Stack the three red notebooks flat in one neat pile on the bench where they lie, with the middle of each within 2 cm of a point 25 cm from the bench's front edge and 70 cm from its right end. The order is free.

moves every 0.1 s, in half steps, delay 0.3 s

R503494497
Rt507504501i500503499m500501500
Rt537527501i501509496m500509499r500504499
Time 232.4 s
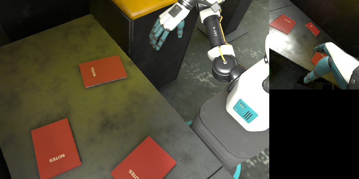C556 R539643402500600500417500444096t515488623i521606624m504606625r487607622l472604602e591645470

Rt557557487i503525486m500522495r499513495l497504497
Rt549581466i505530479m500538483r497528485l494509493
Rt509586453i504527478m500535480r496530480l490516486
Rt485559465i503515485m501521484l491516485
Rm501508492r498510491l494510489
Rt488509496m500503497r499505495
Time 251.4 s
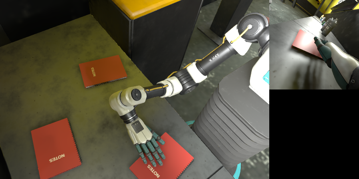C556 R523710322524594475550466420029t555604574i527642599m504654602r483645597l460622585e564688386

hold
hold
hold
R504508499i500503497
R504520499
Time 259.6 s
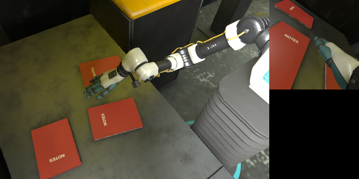C556 R481702378494600497401493485030t555604574i527643597m504654602r483642601l460623585e569689421

R511518547497568512500
R506522545497564512500
R499522539496554507500
R496518528496540505500
R498510516499524502500
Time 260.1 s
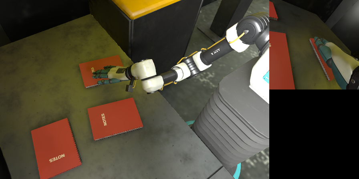C556 R483705390481598501413483545030t555604574i527643597m504654602r483642601l460623585e578696414

R500504506
R502498501500502500500
hold
hold
R502506501
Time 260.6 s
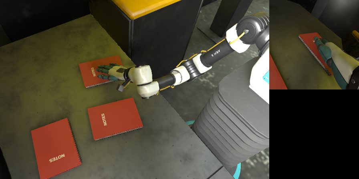C556 R482708395478597503427481566030t555604574i527643597m504654602r483642601l460623585e578696410

R502514501
R500524500
R501530498
R501530498
R502528499
R506526500499500498500r499501499
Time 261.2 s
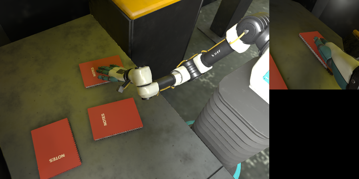C556 R482712395478597503427481566030t555604574i527643597m504654602r483642601l460623585e579697410

R515524500m500498503
R534520499m499496505r498499501
R555516497m498494507r497498501l500499501
R578512495m498493508r496497503l500498502
R591512493i499498502m497492509r496497503l500498503
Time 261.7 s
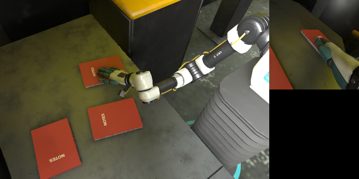C556 R483716395476597506428477565032t555604574i527644596m506658597r484649593l460624584e582698409

R598514493i499498503m497493508r496496504
R597514495i499498502m497493508r495495504l500498503
R595514494m497493508r495496503l500497503
R587514494i500499500m497493508r495496503
R568514495i500498502m497493509r495497502l500497503
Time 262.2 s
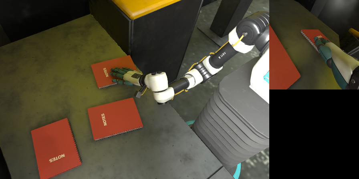C556 R500716395475597507427476565032t555604574i527644596m505657597r484648593l460624584e597702412

R545512496m497492509r495497502l500498502
R524504496m497491510r494498500
R511492497i500498503m498491510r495498500
R505470497m498490511r495499499l500499501
R503446497i500501500m498490510r497500497l500500499
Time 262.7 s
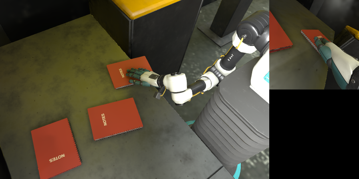C556 R518716394475597507427476565031t555604574i527643597m504656598r483648594l460623585e614704410

R503426497i500501498r500503495l500501499
R503418497i500501498m501503497r504501499
R501432496m502507493r504499503l500501499
R501452498i500501499m502507493r503497504
R501474498
